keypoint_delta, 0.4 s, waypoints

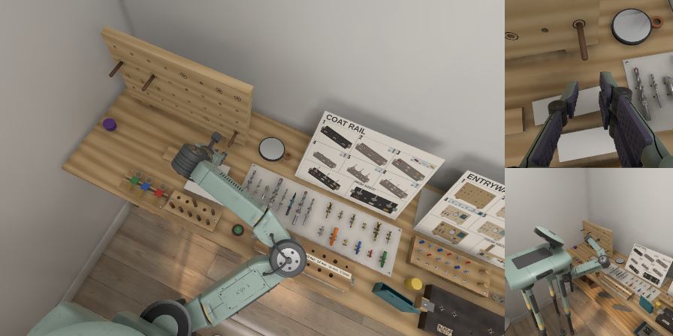R -54 929 453, 28 83 49, 83 5 -56, 26. Base. Camera 1100, 6 92 40, 100 -7 0

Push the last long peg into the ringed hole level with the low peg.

R479464459470535436451536416
